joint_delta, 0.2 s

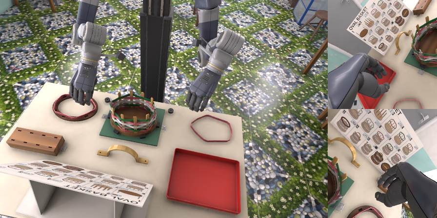R joints 44 22 -70 113 -4 -88 26, 468 -152 175, 4 -15 -99, 100 3 4, 17, tips 15 30 125, 21 63 126, 4 63 125, -13 64 122, -27 65 109. L joints 49 20 -33 115 37 -100 -28, 434 238 217, 0 0 -100, -86 50 0, 17, tips 15 -31 124, 21 -63 126, 4 -63 125, -13 -64 121, -27 -66 109. Torso joints 660. Base. Camera 977 170 813, -63 -5 -77, -16 98 7

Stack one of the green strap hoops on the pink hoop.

R371556518455514481566500i500500500r500500500l500500500 L500500500500500500499500t500500500i500500500m500501500r500500500l500500499 B500500500
